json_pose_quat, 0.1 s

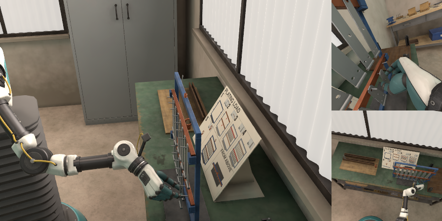R 550 -677 910, 80 -26 -55, -30 -95 1, 10, tips 15 30 124, 15 65 125, 7 44 68, -10 41 60, -22 40 55. Base. Camera 217 -1431 1681, 32 81 -49, 92 -38 -3
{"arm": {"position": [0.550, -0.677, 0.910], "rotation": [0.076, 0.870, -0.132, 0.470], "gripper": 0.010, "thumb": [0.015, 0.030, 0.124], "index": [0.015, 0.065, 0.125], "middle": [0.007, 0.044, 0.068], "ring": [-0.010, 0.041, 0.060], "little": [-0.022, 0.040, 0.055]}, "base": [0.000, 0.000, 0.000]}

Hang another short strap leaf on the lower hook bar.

{"arm": {"position": [0.556, -0.678, 0.908], "rotation": [0.076, 0.869, -0.132, 0.470], "gripper": 0.000, "thumb": [0.016, 0.034, 0.123], "index": [0.016, 0.061, 0.124], "middle": [0.007, 0.044, 0.069], "ring": [-0.010, 0.041, 0.061], "little": [-0.021, 0.040, 0.054]}}
